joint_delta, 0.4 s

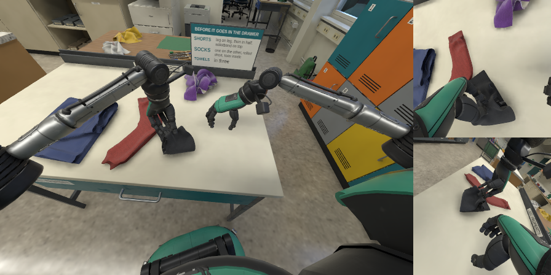R joints 62 70 -55 114 93 -60 -27, 478 -202 850, -1 -1 -100, 46 89 -1, 54, tips 15 12 125, 21 81 125, 4 81 125, -13 82 122, -27 83 110. L joints 79 15 -68 86 61 -103 85, 500 -27 848, -47 -20 -86, -79 -32 51, 2, tips 14 -35 125, 21 -51 126, 8 -53 126, -13 -48 122, -28 -49 109. Torso joints 188. Base. Head -17 41. Camera 163 -25 1226, 58 -22 -79, -29 -96 6

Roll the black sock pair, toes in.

R500500500500500500500499m500500500l500500500 L485492518422519515495498t506458478i497522489m497513493r500500499l500500500 B500500500
